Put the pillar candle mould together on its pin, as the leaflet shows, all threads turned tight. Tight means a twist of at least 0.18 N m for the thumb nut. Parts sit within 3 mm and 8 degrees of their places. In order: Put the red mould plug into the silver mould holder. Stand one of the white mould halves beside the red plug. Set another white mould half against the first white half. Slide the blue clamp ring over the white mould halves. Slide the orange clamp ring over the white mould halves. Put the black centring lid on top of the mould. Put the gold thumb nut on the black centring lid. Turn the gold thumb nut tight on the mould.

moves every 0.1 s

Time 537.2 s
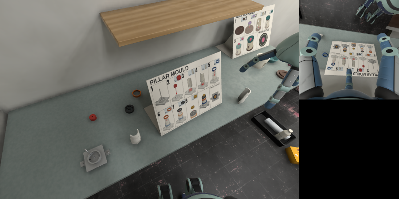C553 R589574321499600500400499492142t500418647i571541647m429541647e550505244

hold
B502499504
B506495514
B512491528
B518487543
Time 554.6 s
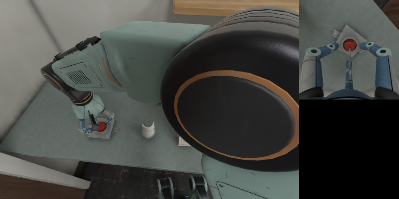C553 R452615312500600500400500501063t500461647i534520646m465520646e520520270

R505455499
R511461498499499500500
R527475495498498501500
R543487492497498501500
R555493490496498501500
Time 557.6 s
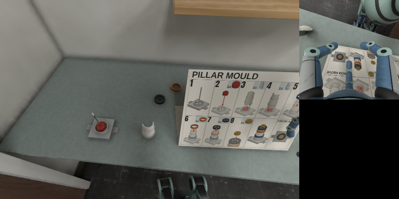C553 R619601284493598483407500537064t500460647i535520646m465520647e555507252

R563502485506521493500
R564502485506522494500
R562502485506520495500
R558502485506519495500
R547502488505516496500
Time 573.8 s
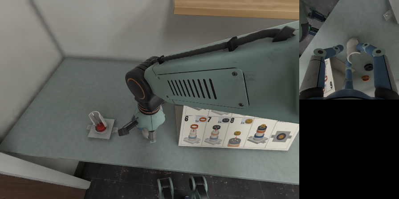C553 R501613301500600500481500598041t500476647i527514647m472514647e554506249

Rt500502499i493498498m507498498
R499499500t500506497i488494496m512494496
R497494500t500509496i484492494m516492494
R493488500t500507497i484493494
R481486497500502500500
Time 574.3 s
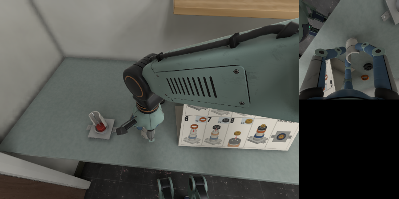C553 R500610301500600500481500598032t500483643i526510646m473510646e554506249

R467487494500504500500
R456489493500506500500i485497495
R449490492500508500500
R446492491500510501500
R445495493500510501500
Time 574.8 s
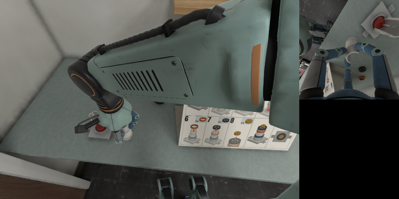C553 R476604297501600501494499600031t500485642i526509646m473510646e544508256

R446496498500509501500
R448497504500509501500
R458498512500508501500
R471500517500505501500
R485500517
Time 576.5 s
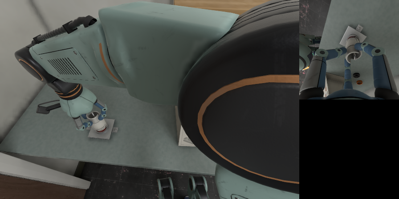C553 R451606308501600499511501599031t500485642i526509646m473510646e522518268

R500507501
R500507500
R500507500
R500506500
R500505500
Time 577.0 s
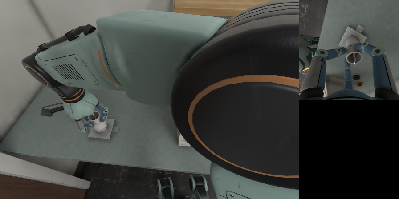C553 R451610308501600500512500599031t500485642i526509646m473510646e521519268

hold
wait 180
Rt500498501i488497496m513496496
R500500500t500488503i497502499m503502499
R500499500t500474504i511510501m490509501
R500497500t500471503i517513501m484513501
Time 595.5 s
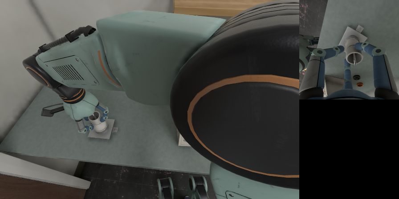C553 R451610308501600500512500599043t500472645i528511646m471512646e521519268

R500489500i517514500m484513500
R502481500500499500500i509509500m492508500
R511473503500496500500i502504500
R521468507500492501500
R536468512501487501500
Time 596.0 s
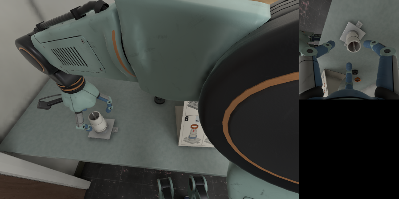C553 R455599310500600500505500600080t500452647i542524646m458524646e527515266

R548470516502482501500
R554472518502479502500
R556474518502478501500
R558474518502478501500
R558475518503478501500
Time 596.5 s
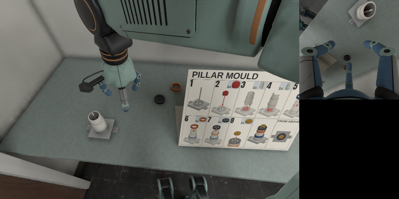C553 R483584319495600503468496595080t500452647i542524646m458524646e546508256

R557477518503479500500
R557477518503479499500
R558477517503480500500
R559478514503482500500
R556480510503486500500
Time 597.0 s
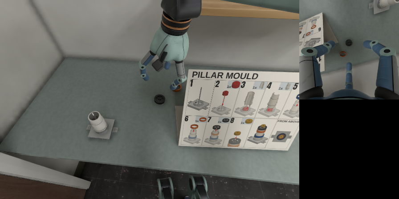C553 R514571328490599506435489576080t500452647i542524646m458524646e555505245

R554483508503489500500
R553485504502493500500
R553487500
R552489498501502500500
R552491498501506501500
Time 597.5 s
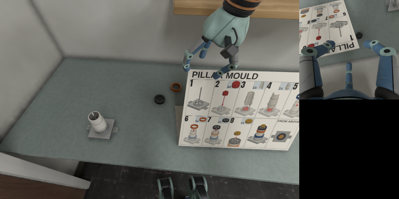C553 R542563329487599508428485568080t500452647i542524646m458524646e553504238

R554494499500510501500
R554496500499514501500
R555497501498517501500
R557498502498519501500
R559500503498520501500
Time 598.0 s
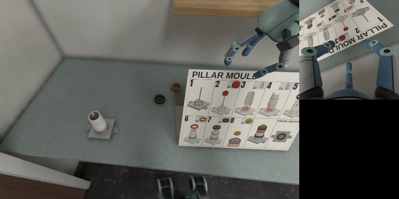C553 R571560330486598511448483584080t500452647i542524646m458524646e549505242

R559501503498521502500
R559502503498521502500
R558503502498521502500
R557504502498521502500
R556505501498520502500
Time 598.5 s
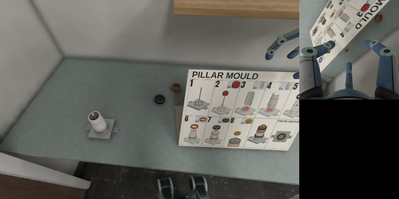C553 R601561331485598513484485598080t500452647i542524646m458524646e557508256

R555506500499518501500
R553507499499516501500
R551510497499513501500
R550513497499510501500
R546516497500507500500
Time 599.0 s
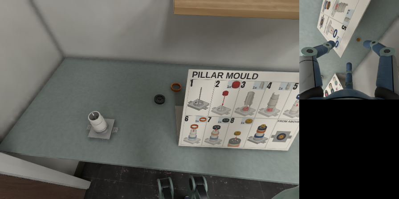C553 R629565330485598515511487599080t500452647i542524646m458524646e573513266

R543521498
R541527501501499498500
R537532503501495498500
R533538504502488497500
R529542504504481495500
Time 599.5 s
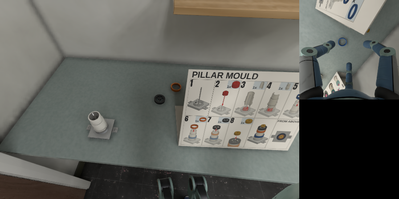C553 R651581331486598516504485599080t500452647i542524646m458524646e589521272

R524544503505472492500
R519545502505464491500
R513546502504457489500
R508544503503453488500
R503540505502451488500
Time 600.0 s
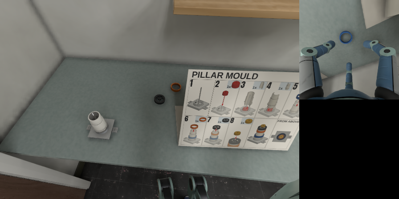C553 R660605333491598516438482576080t500452647i542524646m458524646e595527276

R500537507500451489500
R499531509498456491500
R499524509497463493500
R499516506497476495500
R499507503498489497500
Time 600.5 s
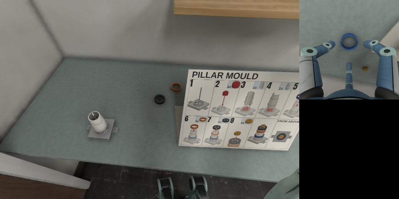C553 R660620336496600509401495514080t500452647i542524646m458524646e597532281

hold
hold
R501507499t500505500i496498500m504498500
R501514497
R500519497t500505500i496498500m504498500
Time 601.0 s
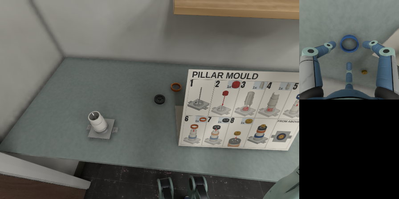C553 R660624336497600508401496512074t500456647i539523647m460523646e597532282

R500520499501500500500t500505500i496498500m504498500
R500516500t500505500i496498500m504498500
R500511500t500505500i496497500m504498500
R500506500t500505500i496497500m504497500
Rt500505500i496497500m504497500
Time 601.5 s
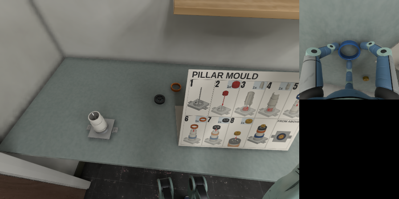C553 R661631336497600508401496511061t500463647i534519647m466520647e599534283

Rt500505500i496498500m504497500
R499499499t500505500i496498500m504498500
R498492496499501500500t500502499i498499499m502499499
R497484490499503501500t500506498i492496498m508496498
R493474478498506501500t500510497i487492496m513493496
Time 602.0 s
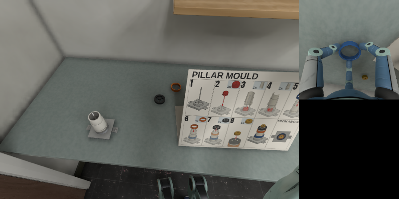C553 R660628334496600508401495514055t500467646i532518646m468518646e597532282

R489467468498509501500t500511496i485491495m515492495
R486464462497511502500t500510497
R485463459496512502500m514492496
R484465459496512502500
R483467460496511502500
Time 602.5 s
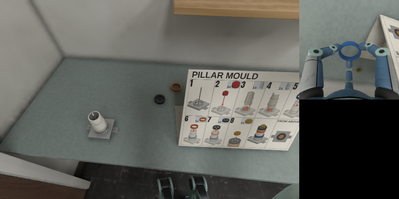C553 R652610314495600504406494533053t500468646i531517646m469518646e585519270

R480467461495511502500
R476467462495510502500
R471471467494505501500
R466474472494500501500
R458480485493491502500
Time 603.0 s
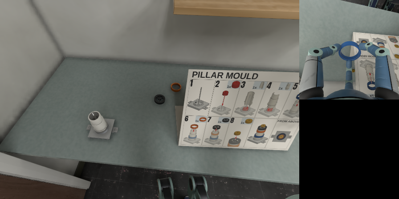C553 R638593295494600496411496545053t500468646i531517646m469518646e568509259

R451485496493483502500
R445490504493478503500
R444493508493475504500
R444496511494475504500
R444497512495477504500
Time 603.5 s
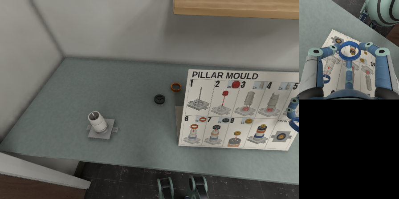C553 R610588296494598482400496507053t500468646i531517646m469518646e552506250

R447498511497482504500
R448499511499486504500
R449500507502493502500
R449500503506501500500
R448500497512509499500
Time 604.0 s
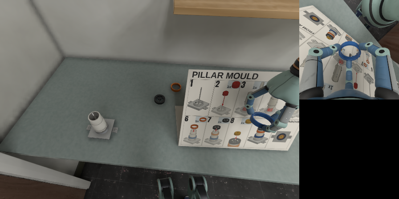C553 R582588300496598482401494489053t500468646i531517646m469518646e546505237

R448500493517514498500
R456500492517515499500
R466500493515514501500
R480501496509509502500
R492500499
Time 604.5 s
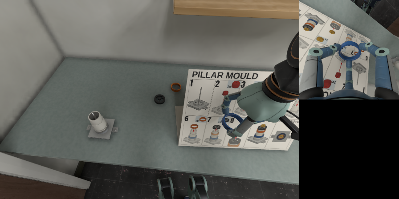C553 R562588297497600507401496510053t500468646i531517646m469518646e543507211

R497500501501501501500
hold
hold
hold
hold
B500502500
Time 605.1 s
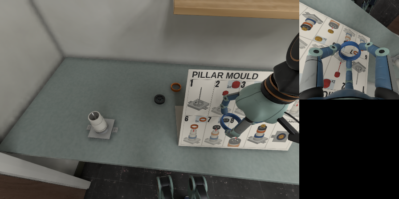C553 R561589297496600508401495511053t500468646i531517646m469518646e543507210

B500506500
B500510500
B500514500
B500517500
B500521500
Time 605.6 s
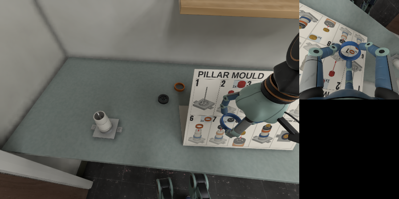C553 R561589297496600508401495511053t500468646i531517646m469518646e543507210

B500524500
B500527501
B499530501
B499532500
B500534500
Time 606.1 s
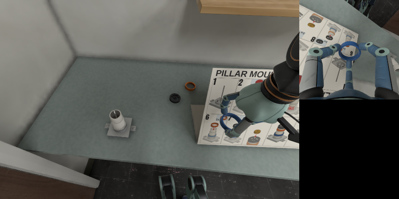C553 R561589297496600508401495511053t500468646i531517646m469518646e543507210

R500500500 B500536500
B500538500
Ri486493496m514493496 B500538500
B500538501
B499538501
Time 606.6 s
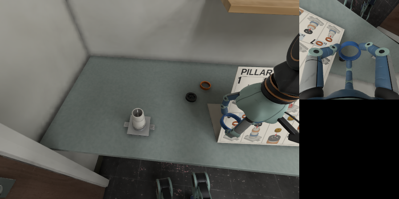C553 R562588297496600508401495511053t500468646i531518646m469518646e543507210

B499539500
B500538500
B500536500
B500533501
B500532501
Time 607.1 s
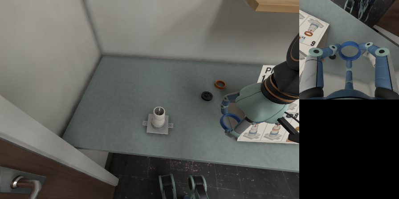C553 R561589297496600508401495511053t500468646i531518646m469518646e543507210

B500530500
B500528500
B500524500
B499520500
B499517500
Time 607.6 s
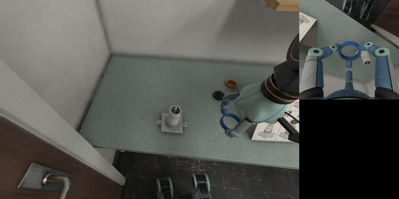C553 R562588297496600508401495511053t500468646i531518646m469518646e543507210

B500514500
B500510500
B500505500
hold
hold
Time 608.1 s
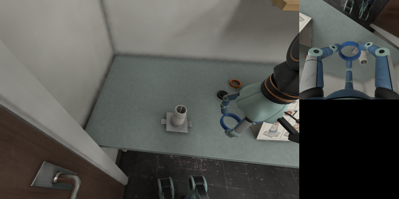C553 R562588297496600508401495511053t500468646i531518646m469518646e543507210

hold
hold
R493501505
R484502512
R473501520
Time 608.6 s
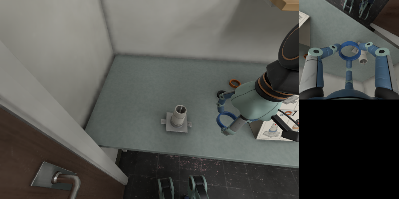C553 R558589299496600508401495511053t500468646i531518646m469518646e546507211

R463501527
R456501532
R454501533
R459504529
R466507524
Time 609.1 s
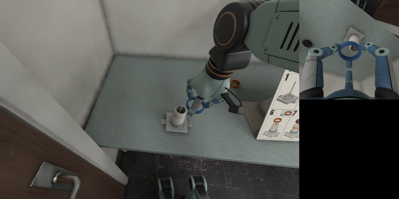C553 R537590314497600507401497511053t500468646i531518646m469518646e557504229

R479508515
R490508508
R497506503
R499504501
hold
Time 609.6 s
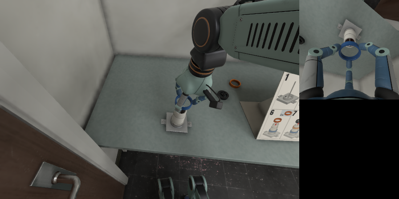C553 R531593319497600508401496511053t500468646i531518646m469518646e557504235

hold
hold
R500509500
R500518500
R500522500
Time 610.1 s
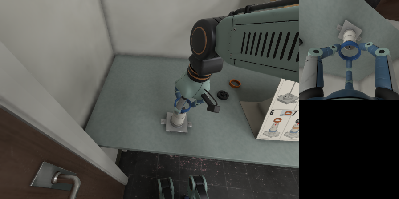C553 R531599319497600508401496511053t500468646i531518646m469518646e557504237

R500522500
R500518500m515494495
R500516500
R500518499499500500500
R500521500
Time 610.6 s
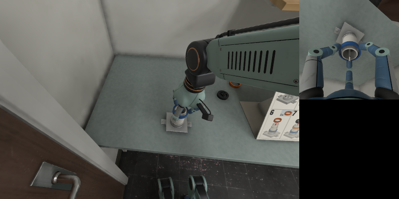C553 R531609319497600507401496511053t500468646i531518646m469518646e555505241

R499523500
R500523499
R500523500
R500522500
R500516500
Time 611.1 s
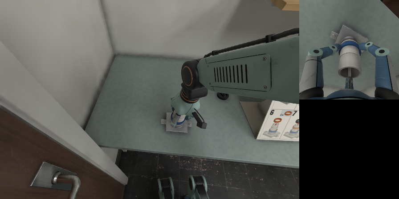C553 R531621319497600507401496511053t500468646i531518646m470518646e553506248

R500508499
R500503500i485493495m514493496
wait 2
Rt500505499i492496498m507496498
R500500500t500500501i500500501m501500500
R500499500t500498500i502501500m498501500
R500497500t500496500i503502500m497502500
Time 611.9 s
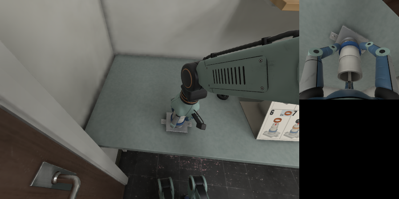C553 R531622319497600507401496511057t500466647i533519647m468519646e553506249

R500490500t500488499i508505499m491505500
R500480500t500489500
R500466500i504503500m495502500
R500456500m499500500
R503458501500498499500
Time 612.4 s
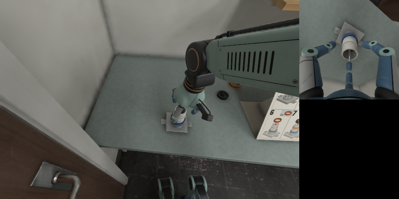C553 R531606319497600507401496511075t500455646i539523646m460523646e555505241

R509467504499495499500
R521483511498489498500
R532498518498483496500
R541509528498481495500
R545516535498483494500
